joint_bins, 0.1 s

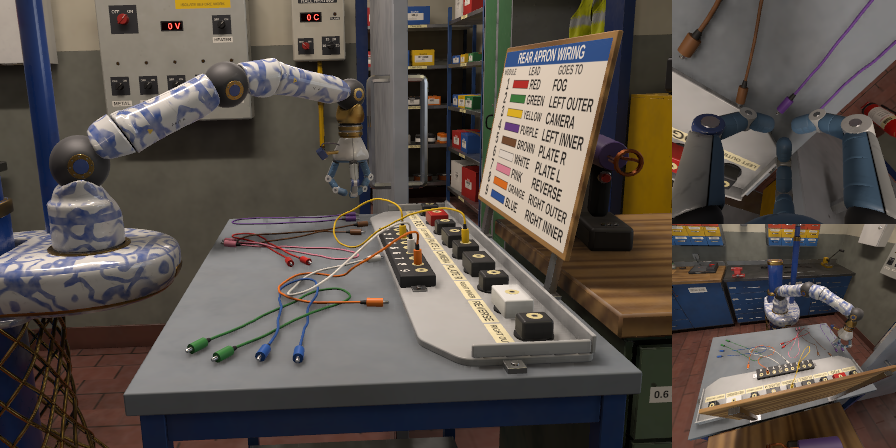R joints -21 59 18 45 -15 79 -62, 614 291 915, -1 0 -100, -10 100 0, 21, tips 0 -20 132, 15 9 132, -16 9 132. Torso joints 494. Base. Camera 518 -1267 1203, 3 97 -22, 100 -4 -3

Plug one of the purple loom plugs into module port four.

128 128 128 129 128 127 128 42 128 128 128 128 128 128 128 128 128 128 128 128 128
